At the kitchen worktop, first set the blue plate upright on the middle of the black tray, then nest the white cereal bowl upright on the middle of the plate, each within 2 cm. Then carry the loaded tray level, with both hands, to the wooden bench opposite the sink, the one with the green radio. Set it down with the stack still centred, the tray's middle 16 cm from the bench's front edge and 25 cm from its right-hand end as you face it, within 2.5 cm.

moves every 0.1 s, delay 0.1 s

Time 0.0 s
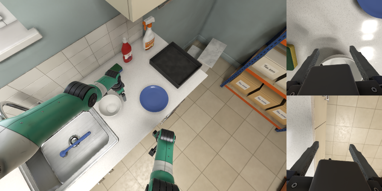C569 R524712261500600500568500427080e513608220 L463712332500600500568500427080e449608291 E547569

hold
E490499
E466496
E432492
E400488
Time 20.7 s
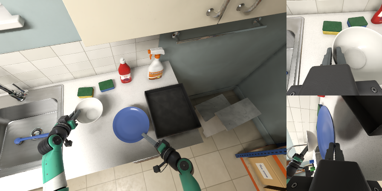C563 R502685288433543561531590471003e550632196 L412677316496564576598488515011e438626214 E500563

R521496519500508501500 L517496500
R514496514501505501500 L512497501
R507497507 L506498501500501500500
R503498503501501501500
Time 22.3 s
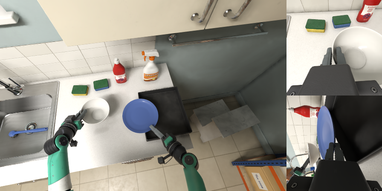C563 R511684296441543568528590467003e547632198 L420676316499564577599489510011e438627213 E500563

B510433529
L500499500500500499500 B511434529
B511436528
B510440526
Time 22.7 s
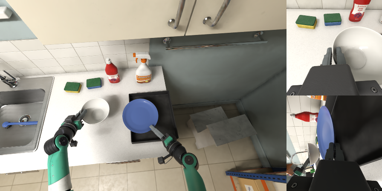C563 R511684296441543568528590467003e547632198 L420676316500564577599488510011e438627213 E500563

B508447523
B506456519
B505466515
B504476511
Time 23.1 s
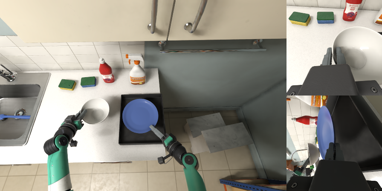C563 R511684297441543568528590467003e548632199 L420676316500564577599488510011e439627213 E500563

B502488506
hold
L498499500
hold
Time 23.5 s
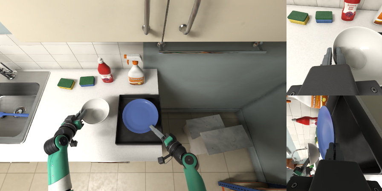C563 R511684296441543568528590467003e550632199 L420676316499564577599489510011e441627213 E500563

hold
hold
R500499500
R500501501500500500500
R499503501498500498500
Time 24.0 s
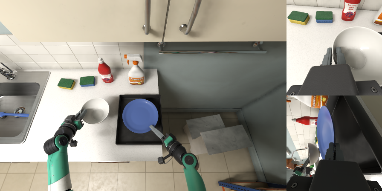C563 R511684296441543568528590467003e550632199 L420676316500564577599488510011e441627213 E500563

R498505501495500496500
R497507501493500494500
R497508501493500493500
R497509501493500493500
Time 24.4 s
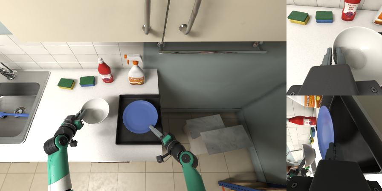C563 R510686297444552564534585460003e550631200 L420676316500564577599488510011e441627213 E500563

R497511501493500493500
R498513501494500494500
R499514501496500497500
R499514500
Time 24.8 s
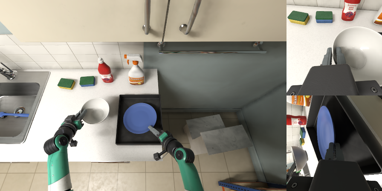C563 R509690297449562560541578453003e548631204 L420676316500564577599488510011e441627213 E500563

R499514500
R500514500
R500514499
R500512501499500498523
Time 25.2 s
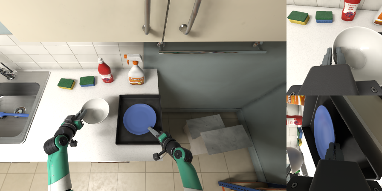C563 R509696297449563559541578452003e548630206 L420676316500564577599488510011e441627213 E500563

R500508501
hold
hold
hold
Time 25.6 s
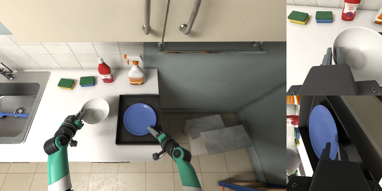C563 R509699297450564558542577451025e548629208 L420676316500564577599488510011e441627213 E500563

R500500500
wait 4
R500499499
R503496496
R506491493 L501499500
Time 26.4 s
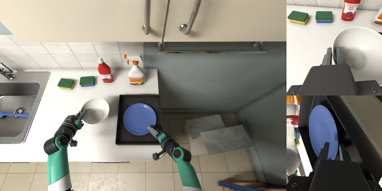C563 R509699297450564558542576451026e548629208 L420676317500564577599488510011e441627213 E500563

R511483492501499498500 L505499500
R513474493502497494500 L513499499
R514469500504495488500 L526499499500501499500
R513467507506494483500 L538499499500502499500
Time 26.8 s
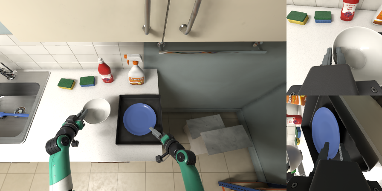C563 R513692294452566558547575453026e549631202 L423676316500564577599488510011e441627212 E500563

R511473513508493481500 L550498500500503499500
R510481514508493480500 L557499500501504499500
R510492513508493480500 L560499499501504499500
R509498513507493480500 L560499499501504499500
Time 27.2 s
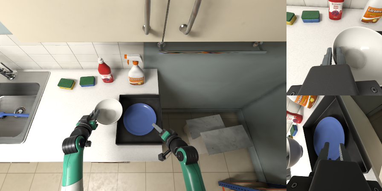C563 R517683298463570561567566465026e549631201 L440676316502564577599489507011e447629209 E500563

R509503512508493480500 L560498499500504499500
R509503513508493480500 L560499499500504499500
R509504511508493480500 L558503498500504499500
R509503512507493480500 L554509499
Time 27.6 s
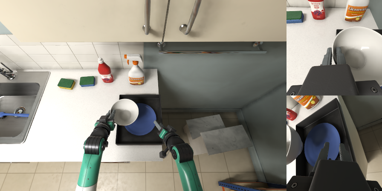C563 R521684303475572565584549477026e547631203 L461676316505564577599489503011e452629208 E500563

R508503512507493479500 L545517499500502498500
R509503512507493479500 L535522500500502498500
R508503512508493480500 L523523499
R509503512508493480500 L513518500
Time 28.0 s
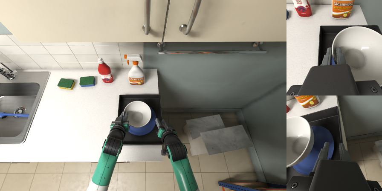C563 R524685307488571570595528488026e546630205 L477682316507564577599488500011e457628210 E500563

R508502512507494481500 L506510500
R507502510506494483500
R505501507505496487500
R504501505504497491500
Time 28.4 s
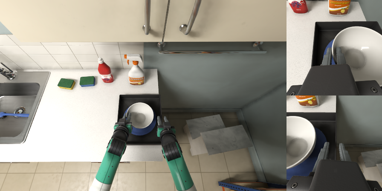C563 R527686311497566575600506498026e544629208 L479686315508564576599488500011e459627212 E500563

R502500503
hold
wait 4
R500501500
hold
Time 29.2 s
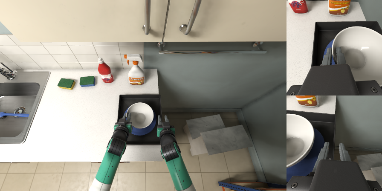C563 R527686312500564577600500500026e544629208 L479686315508564576599488500011e459627212 E500563

hold
hold
L500503501
L499506501500499500500
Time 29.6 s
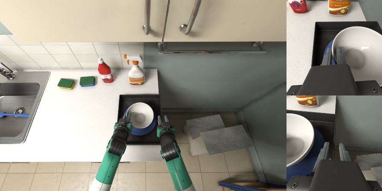C563 R527686312500564577600500500026e544629208 L479686315508564576599488500011e459627212 E500563

L498510502
L498511501
L498511501
L499508500500500500523
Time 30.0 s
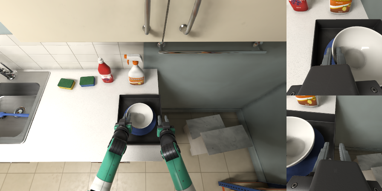C563 R527686312500564577600500500026e544629208 L479690316507564577599489501011e459627214 E500563

hold
L501502500
hold
hold
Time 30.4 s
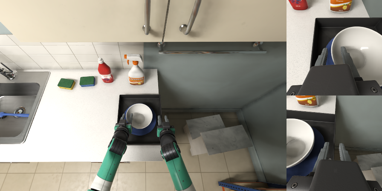C563 R527686312500564577600500500026e544629208 L478691316507564577599489501034e459626215 E500563

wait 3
L500499499
L499495498
L498488496
L493478493500500501500
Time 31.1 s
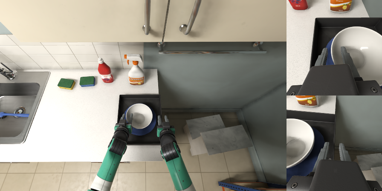C563 R527686312500564577600500500026e544629208 L479691316507564577599489501034e459626215 E500563

L486473490500500503493
L472484490500500506500
L462500492500500508491
L464510495500500508500
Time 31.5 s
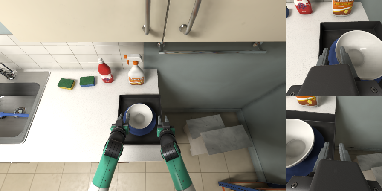C563 R527686312500564577600501500026e544629208 L474683313505564576600492500027e457629208 E500563

L474509497500500506500
L487505499
hold
hold
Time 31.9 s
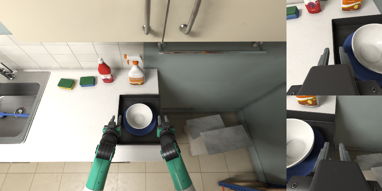C563 R527686312500564577600501500026e544629208 L464686312500565576600500500025e454630206 E500563

hold
R500505502498500499500 L499505502499500501500
R500511504497500499500 L499511504498500501500
R500517506495499499500 L499518506496500500500
